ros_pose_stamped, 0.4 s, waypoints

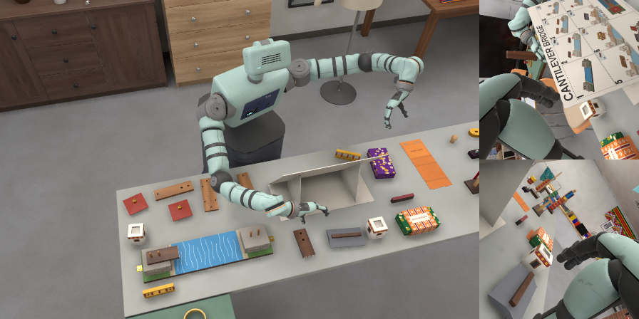R 695 -138 149, 25 34 -90, 31 86 41, 76, tips 13 -5 104, 18 84 106, 3 84 105. L 606 318 334, 53 4 -85, 1 100 6, 81, tips 12 9 104, 18 -87 104, 4 -88 105. Base. Camera 1190 -803 1445, -53 35 -78, 55 84 0
right_pose: {position: {x: 0.6949, y: -0.1382, z: 0.1485}, orientation: {x: 0.179, y: 0.959, z: 0.197, w: 0.095}}
right_gripper: {position: 0.0760}
right_thumb: {thumb_x: 0.0128, thumb_y: -0.0047, thumb_z: 0.1044}
right_index: {index_x: 0.0177, index_y: 0.0836, index_z: 0.1055}
right_middle: {middle_x: 0.0034, middle_y: 0.0842, middle_z: 0.1052}
left_pose: {position: {x: 0.6061, y: 0.3180, z: 0.3342}, orientation: {x: 0.015, y: 0.961, z: 0.025, w: 0.275}}
left_gripper: {position: 0.0806}
left_thumb: {thumb_x: 0.0123, thumb_y: 0.0088, thumb_z: 0.1036}
left_index: {index_x: 0.0180, index_y: -0.0873, index_z: 0.1045}
left_middle: {middle_x: 0.0038, middle_y: -0.0878, middle_z: 0.1053}
base: {forward: 0.0000, left: 0.0000, turn_left: 0.000}

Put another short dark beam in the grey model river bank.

right_pose: {position: {x: 0.6958, y: -0.1722, z: 0.0491}, orientation: {x: 0.165, y: 0.971, z: -0.028, w: 0.172}}
right_gripper: {position: 0.0756}
right_thumb: {thumb_x: 0.0128, thumb_y: -0.0048, thumb_z: 0.1043}
right_index: {index_x: 0.0178, index_y: 0.0830, index_z: 0.1053}
right_middle: {middle_x: 0.0034, middle_y: 0.0846, middle_z: 0.1053}
left_pose: {position: {x: 0.6062, y: 0.3179, z: 0.3342}, orientation: {x: 0.015, y: 0.961, z: 0.025, w: 0.275}}
left_thumb: {thumb_x: 0.0124, thumb_y: 0.0089, thumb_z: 0.1036}
left_index: {index_x: 0.0181, index_y: -0.0881, index_z: 0.1046}
left_middle: {middle_x: 0.0038, middle_y: -0.0880, middle_z: 0.1053}
base: {forward: -0.0001, left: 0.0002, turn_left: 0.001}
